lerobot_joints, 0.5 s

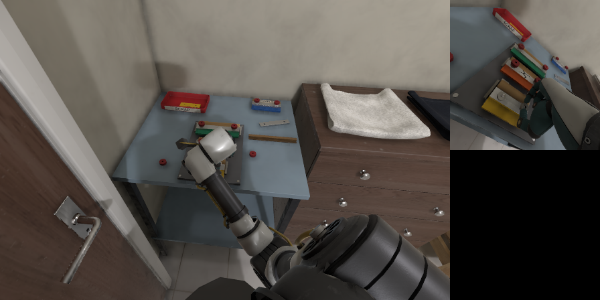R joints 12 12 113 -14 -96 41, 449 -352 49, 0 0 -100, 70 -71 0, 6, tips 17 31 107, 18 60 108, 7 45 63, -10 43 56, -22 42 51. Torso joints 358. Base. Head -39 44. Camera 69 -56 611, 53 -45 -72, -63 -77 2
{"j1.pos": 11.6, "j2.pos": 11.6, "j3.pos": 112.8, "j4.pos": -14.4, "j5.pos": -95.9, "j6.pos": 40.9, "grip.pos": 7, "thumb_x.pos": 17.5, "thumb_y.pos": 31.1, "thumb_z.pos": 107.2, "index_x.pos": 18.0, "index_y.pos": 60.0, "index_z.pos": 108.4, "middle_x.pos": 6.5, "middle_y.pos": 45.2, "middle_z.pos": 62.7, "ring_x.pos": -10.1, "ring_y.pos": 42.5, "ring_z.pos": 55.6, "little_x.pos": -22.1, "little_y.pos": 42.1, "little_z.pos": 50.7, "t1.pos": 357.8, "forward.pos": 0.0, "left.pos": 0.0, "turn_left.pos": 0.0, "pan.pos": -39.4, "tilt.pos": 44.2}

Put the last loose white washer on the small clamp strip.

{"j1.pos": 10.4, "j2.pos": 11.3, "j3.pos": 111.4, "j4.pos": -14.9, "j5.pos": -93.4, "j6.pos": 41.8, "grip.pos": 9, "thumb_x.pos": 17.5, "thumb_y.pos": 28.7, "thumb_z.pos": 107.6, "index_x.pos": 18.0, "index_y.pos": 62.2, "index_z.pos": 108.5, "middle_x.pos": 6.5, "middle_y.pos": 44.4, "middle_z.pos": 63.3, "ring_x.pos": -10.2, "ring_y.pos": 42.8, "ring_z.pos": 55.3, "little_x.pos": -21.6, "little_y.pos": 41.7, "little_z.pos": 51.1, "t1.pos": 357.8, "forward.pos": 0.0, "left.pos": 0.1, "turn_left.pos": 0.0, "pan.pos": -39.3, "tilt.pos": 44.2}
